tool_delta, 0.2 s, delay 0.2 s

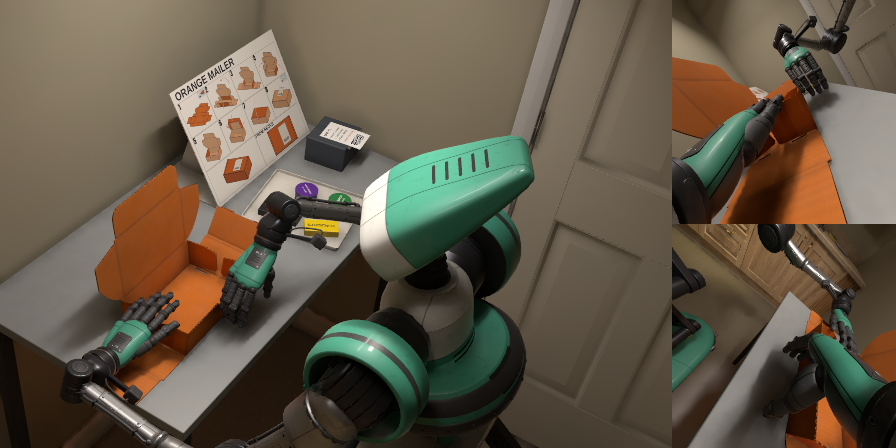R -17 1316 1296, -1 100 0, -50 -1 -87, 88, tips 15 -4 125, 21 98 125, 4 98 125, -12 99 122, -28 99 105. L -205 1354 1195, 33 78 53, -33 62 -71, 28, tips 55 -105 73, 27 -143 97, 4 -153 102, -18 -145 98, -41 -122 86. Base. Camera 2158, 8 64 77, 99 -12 0

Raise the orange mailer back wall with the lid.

R498500502500501500501t500500500i500500499m500500500r500500500l500499501 L500509511497504496502t501502502i500500500m500500500r500501501l499510509 B500500500
